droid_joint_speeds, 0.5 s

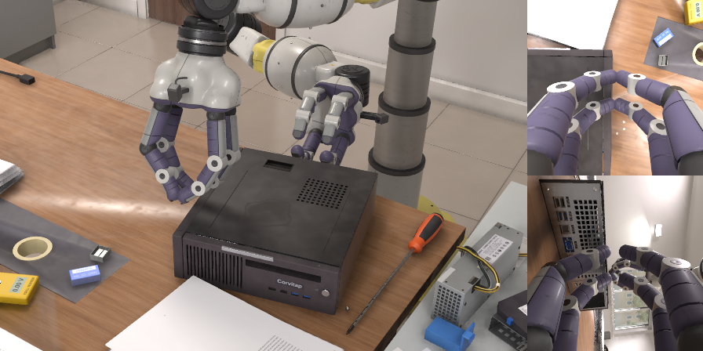R joints 36 6 -76 94 -57 -58 86, 767 186 110, 94 32 10, -10 -3 99, 14, tips 30 -20 234, 29 20 234, -29 20 234, -29 -19 235. L joints 85 -7 -69 22 -126 80 -43, 1064 120 132, 32 12 -94, 33 -94 -1, 0, tips 29 12 231, 29 -7 232, -29 -10 231, -29 9 231. Torso joints 591. Camera 1924 924 930, -67 -50 -55, -61 79 2

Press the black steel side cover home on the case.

[0.00, 0.00, 0.00, -0.01, -0.03, 0.01, 0.03, 0.93, 0.000, 0.000, 0.000, 0.000, 0.000, 0.000, 0.000, 0.000, 0.000, 0.000, 0.000, 0.000, -0.06, 0.13, -0.13, 0.31, -0.18, -0.15, 0.22, 0.98, 0.000, 0.038, 0.015, 0.000, -0.051, 0.026, 0.000, -0.049, 0.024, 0.000, 0.049, 0.026, 0.000]
